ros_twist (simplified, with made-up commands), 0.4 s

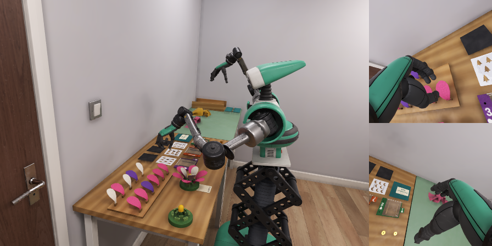R 352 -359 481, 1 0 -100, 96 -29 0, 96, tips 15 -12 123, 21 106 124, 4 106 125, -13 107 122, -28 104 102. L 534 188 164, -5 3 -100, -97 -25 5, 24, tips 15 -27 124, 24 -66 125, 7 -66 125, -10 -40 66, -22 -39 60. Base. Camera 111 1362 695, 25 -92 -30, -96 -28 5

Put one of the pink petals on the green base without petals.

right_twist: {linear: {x: 0.000, y: 0.000, z: 0.000}, angular: {x: 0.00, y: 0.00, z: 0.00}}
right_gripper: {position: 0.096}
right_thumb: {thumb_x: 0.000, thumb_y: 0.000, thumb_z: 0.000}
right_index: {index_x: 0.000, index_y: 0.000, index_z: 0.000}
right_middle: {middle_x: 0.000, middle_y: 0.000, middle_z: 0.000}
right_ring: {ring_x: 0.000, ring_y: 0.000, ring_z: 0.000}
right_little: {little_x: 0.000, little_y: 0.000, little_z: 0.000}
left_twist: {linear: {x: 0.079, y: 0.156, z: -0.039}, angular: {x: 0.58, y: 0.78, z: -0.36}}
left_gripper: {position: 0.024}
left_thumb: {thumb_x: 0.000, thumb_y: 0.000, thumb_z: 0.000}
left_index: {index_x: 0.000, index_y: 0.000, index_z: 0.000}
left_middle: {middle_x: 0.000, middle_y: 0.000, middle_z: 0.000}
left_ring: {ring_x: 0.000, ring_y: 0.000, ring_z: 0.000}
left_little: {little_x: 0.000, little_y: 0.000, little_z: 0.000}
cmd_vel: {linear: {x: 0.000, y: 0.000}, angular: {z: 0.000}}
